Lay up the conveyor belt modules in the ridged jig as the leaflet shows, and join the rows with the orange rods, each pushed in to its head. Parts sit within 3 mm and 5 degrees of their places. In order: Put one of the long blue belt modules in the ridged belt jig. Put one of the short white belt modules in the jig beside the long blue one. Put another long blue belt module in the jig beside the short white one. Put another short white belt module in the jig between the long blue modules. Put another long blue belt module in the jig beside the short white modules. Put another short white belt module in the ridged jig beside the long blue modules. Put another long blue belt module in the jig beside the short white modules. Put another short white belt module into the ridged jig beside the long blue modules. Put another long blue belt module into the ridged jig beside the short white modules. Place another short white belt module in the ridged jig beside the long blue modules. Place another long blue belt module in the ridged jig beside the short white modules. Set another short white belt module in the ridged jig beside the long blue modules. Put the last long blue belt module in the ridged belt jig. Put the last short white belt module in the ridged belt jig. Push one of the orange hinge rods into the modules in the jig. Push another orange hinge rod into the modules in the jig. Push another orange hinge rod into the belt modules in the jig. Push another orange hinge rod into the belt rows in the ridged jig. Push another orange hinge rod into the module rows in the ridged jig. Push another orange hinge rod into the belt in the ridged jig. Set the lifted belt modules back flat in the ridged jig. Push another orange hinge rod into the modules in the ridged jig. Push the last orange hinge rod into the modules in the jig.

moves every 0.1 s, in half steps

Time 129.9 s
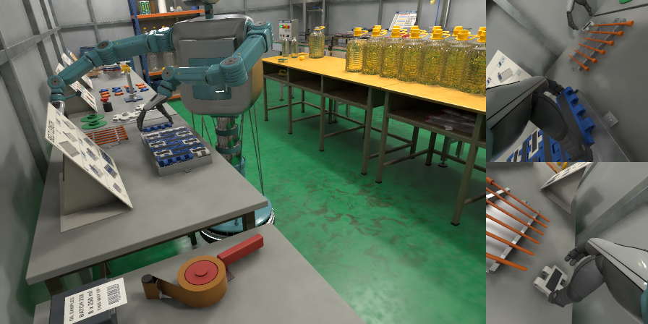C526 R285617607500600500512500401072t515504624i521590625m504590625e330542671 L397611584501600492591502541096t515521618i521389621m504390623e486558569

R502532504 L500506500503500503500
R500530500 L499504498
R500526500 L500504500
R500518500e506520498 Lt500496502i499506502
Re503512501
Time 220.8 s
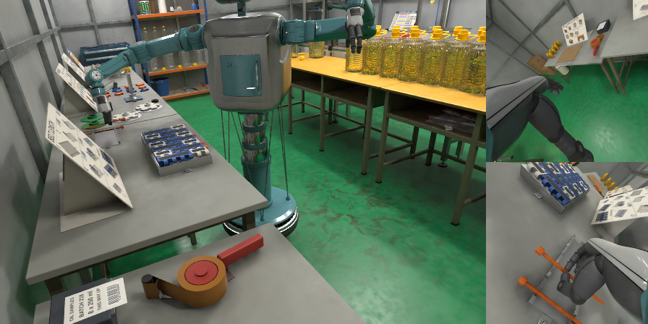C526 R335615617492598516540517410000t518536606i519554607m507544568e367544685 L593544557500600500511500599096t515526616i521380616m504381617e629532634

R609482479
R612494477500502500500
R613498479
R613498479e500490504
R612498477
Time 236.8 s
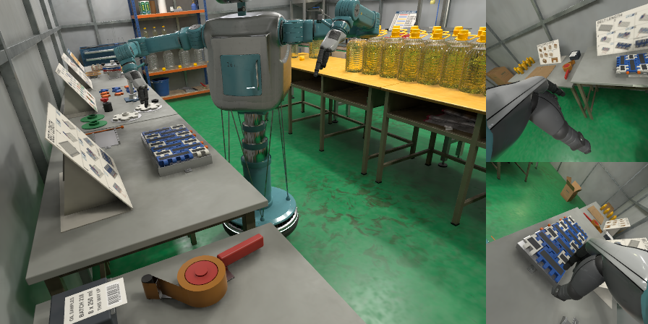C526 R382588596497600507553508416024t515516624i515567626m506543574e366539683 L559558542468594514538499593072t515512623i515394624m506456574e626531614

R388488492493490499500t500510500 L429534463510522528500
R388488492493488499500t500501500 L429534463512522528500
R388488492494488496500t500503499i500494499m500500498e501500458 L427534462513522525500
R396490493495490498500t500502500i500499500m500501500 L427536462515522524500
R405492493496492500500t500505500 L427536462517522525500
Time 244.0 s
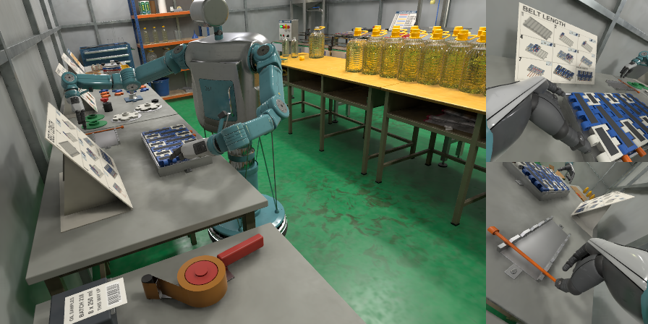C526 R303615617500600500541499409010t515529624i515565626m507543574e350576672 L444610501465553577591500542072t515512623i515394624m506456574e519590535

R500502500
hold
hold
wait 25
R501514502503500501500
R501526502
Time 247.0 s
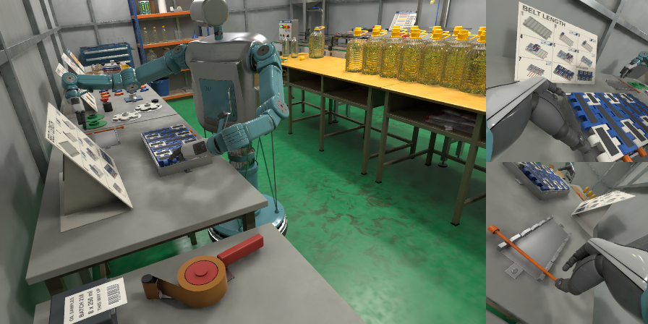C526 R303615617500600500541500409010t515529624i515565626m507543574e350576672 L444610501465553577591500542072t515512623i515394624m506456574e518590535

R500534500
R500534500
R500526500
R500516500
R500508500
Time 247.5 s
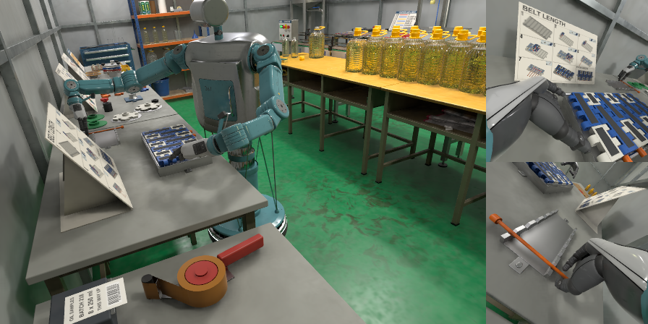C526 R303623617500600501541501409010t515529624i515565626m507543574e351579672 L444610501465553577591500542072t515512623i515394624m506456574e518590535

hold
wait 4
Rt500502500i500497500
Rt500505500i500494500
hold
Rt500504500i501494500
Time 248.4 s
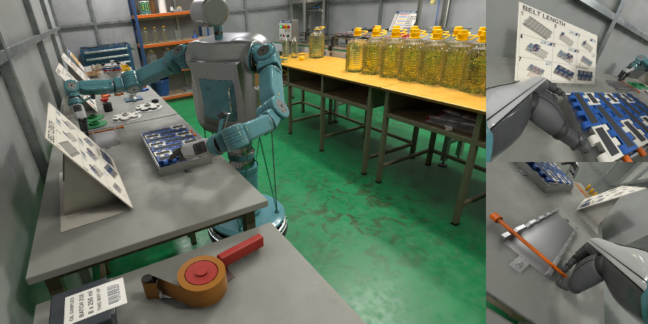C526 R303624617500600501541501409005t515532624i515560626m507543574e351579672 L444610501465553577591500542072t515512623i515394624m506456574e518590535

Rt500504500i501494500
Rt500504500i501494500
Rt500504500i501494500
Rt500505500i501495499
Rt500502499
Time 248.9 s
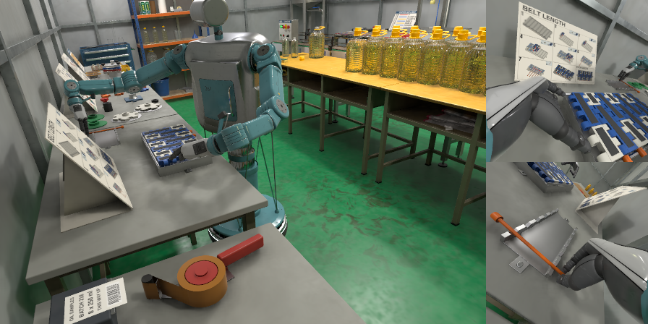C526 R303624617500600501541501409000t515536625i517555626m507543574e351579672 L444610501465553577591500542072t515512623i515394624m506456574e518590535

Rt500505498i501493497m500500497
hold
Rt500507498i500493498m500500497
Rm500500497
hold
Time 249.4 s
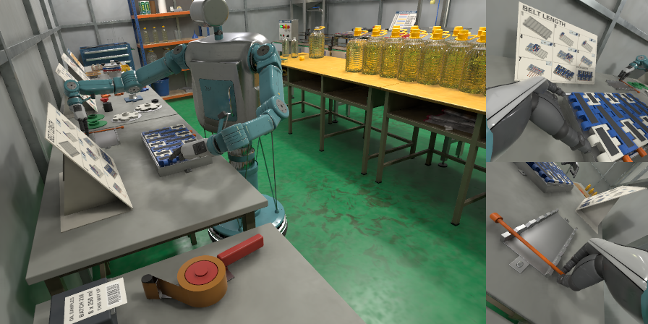C526 R303624617500600501541501409000t515537624i516553626m507543571e351579672 L444610501465553577591500542072t515512623i515394624m506456574e518590535

Ri501493498m500500497
hold
hold
Rm500501498
hold
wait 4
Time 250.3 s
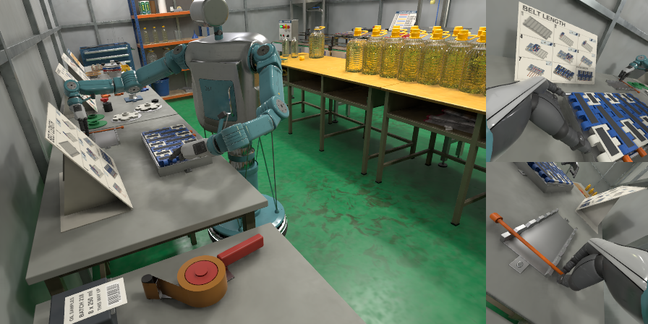C526 R303624617500600501541501409000t515537624i516553626m507545566e351579672 L444610501465553577591500542072t515512623i515394624m506456574e518590535

R500494500
R500488500
R503478501
R503468501
R505458502
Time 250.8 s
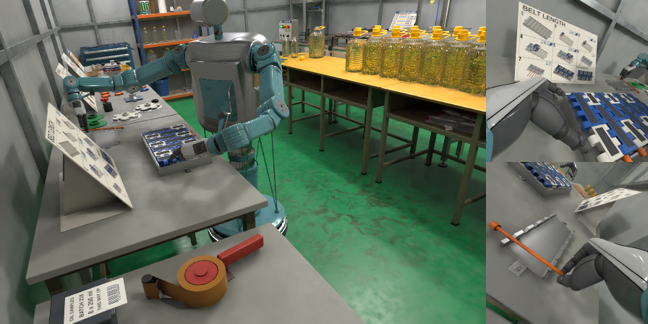C526 R304618617500600501541501409000t515537624i516553626m507545566e351578673 L444610501465553577591500542072t515512623i515394624m506456574e518590535

R508450503
R514444507
R519440509
R525440513
R528444514
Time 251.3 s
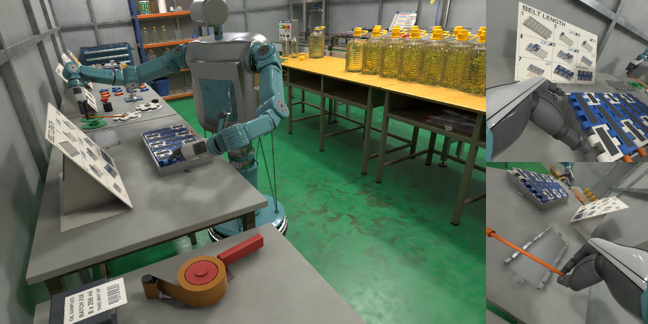C526 R309603620499600501541501409000t515537624i516553626m507545566e350575678 L444610501465553577591500542072t515512623i515394624m506456574e518590535

R519466509
hold
R500500500
Rt502506498
hold
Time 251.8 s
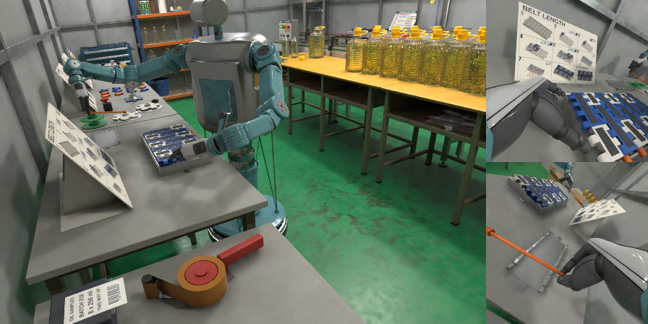C526 R310600620500600501541501409000t515537624i516553626m507545566e350574681 L444610501465553577591500542072t515512623i515394624m506456574e518590535

hold
hold
hold
hold
hold
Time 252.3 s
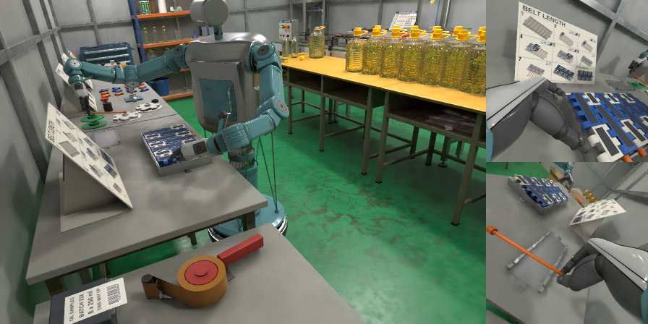C526 R310600620500600501541501409000t515536624i516553626m507545566e350574681 L444610501465553577591500542072t515512623i515394624m506456574e518590535

hold
hold
hold
hold
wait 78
R505494491
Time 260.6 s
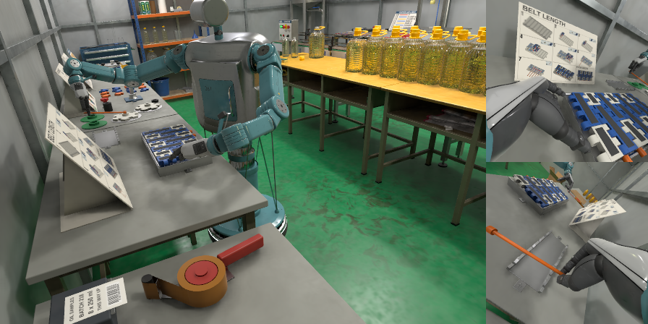C526 R310600620500600501541501409000t515536624i516553626m507545566e350574681 L444610501465553577591500542072t515512623i515394624m506456574e518590535

R513488484
R522478471
R530468459498500501500
R543456444495500509500e499496492
R555450435491500519500
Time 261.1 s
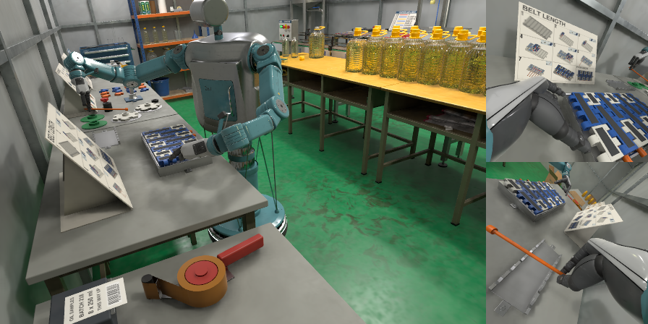C526 R317593611497600499541501409000t515536624i516553626m507545566e350574678 L444610501465553577591500542072t515512623i515394624m506456574e518590535

R559450431486498528500
R561454425483498531500
R562464421482500534500
R563474420482500534500
R564488417483498531500
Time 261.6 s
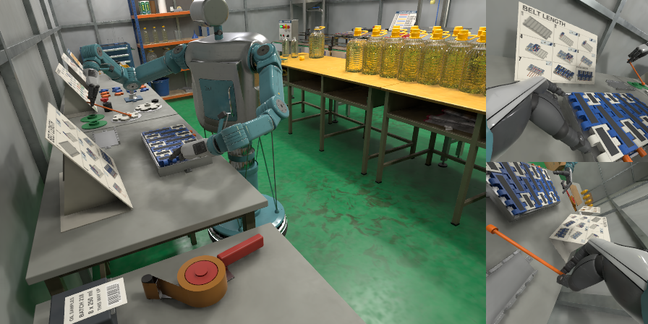C526 R334581588465592485541501409000t515536624i516553626m507545566e350576674 L444610501465553577591500542072t515512623i515394624m506456574e518590535

R563498414483498531500
R562508412484500529500
R560514413486500523500
R553522422493500514500
R544526435
